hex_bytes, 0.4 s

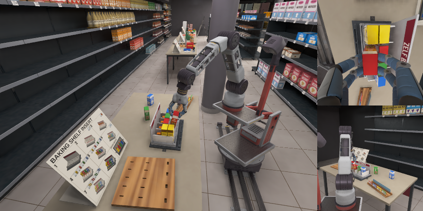R 91 559 878, -20 98 4, -96 -21 19, 29, tips 18 -22 146, 18 23 146, -18 23 146, -18 -22 146. Base. Camera 747, -2 49 87, 100 4 0

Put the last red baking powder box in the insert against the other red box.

7FA8028D98008067E5E22800800800800800800800800800800800800800800800
